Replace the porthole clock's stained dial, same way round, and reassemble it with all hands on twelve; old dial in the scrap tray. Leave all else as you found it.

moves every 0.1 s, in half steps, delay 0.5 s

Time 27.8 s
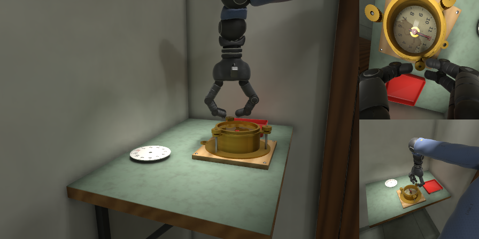C513 R537549453500600500409500541026t500475659i515523660m485523660e643447432

Rt500503500i500496500m500495500
Rt500503500i500496500m500495500
R498498498t500503500i500496501m500501500
Rt500499500i500500501m500499499
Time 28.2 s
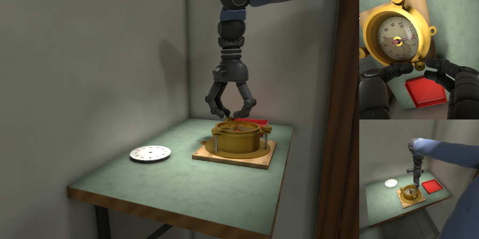C513 R536550453500600500435500576020t500478659i515521660m485520660e642444431

R499500496500486500500t500503498i500497499m500496498e498496498
R500498498500448500500t500507495i500494496m500492496
R500498498500414500500t500509495i500493496m500491496e495480489
R500498498500400500500t500510494i500492495m500490495
R498498498500398500500t500511494i500491495m500489495e494476487
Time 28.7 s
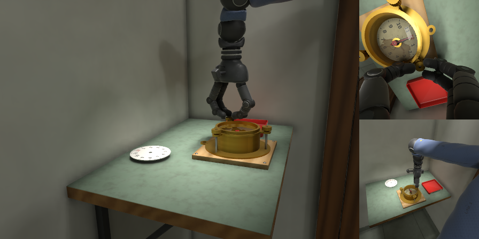C513 R536550453500600500434500575014t500481659i515518661m485518661e642444431

R499498496500398500500
R499498496502400500500
R499498496500398500500e490476487
R499498496500398498500
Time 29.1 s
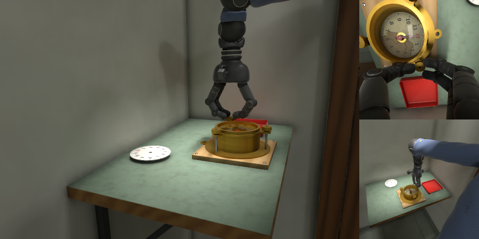C513 R537550454500600500409500542014t500481658i515518661m485518660e641440429

R499498496500398500500
R499498496500398500500e490476483
R499498496500398500500
R499498494500398500500e484472480
